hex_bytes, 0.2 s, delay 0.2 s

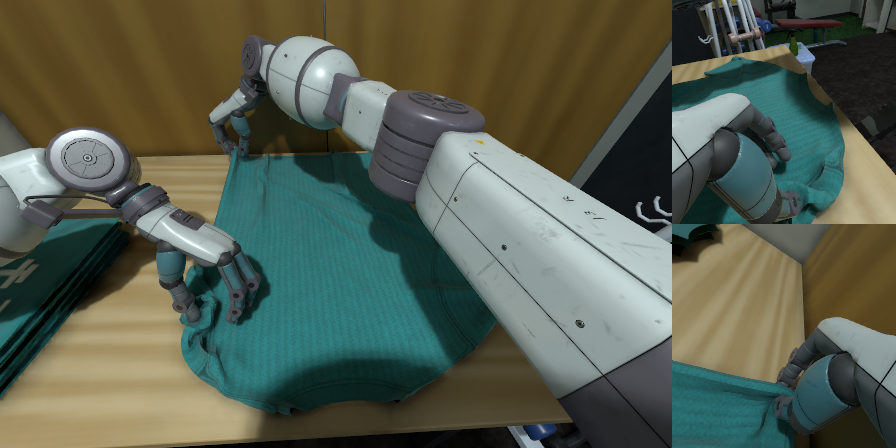R -270 382 682, 0 100 3, -98 0 19, 0, tips 23 51 151, 30 70 154, 6 67 153. L -190 389 211, 3 91 -42, -100 0 -7, 41, tips 21 -27 154, 30 -88 155, 6 -90 155. Base. Head -3 44. Camera 430, 0 70 72, 100 0 0

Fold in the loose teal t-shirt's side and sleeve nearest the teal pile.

800800800800800800FFF8008008008008008008008008008217F47B8800800800A56800800800800800800800800800800800800800800
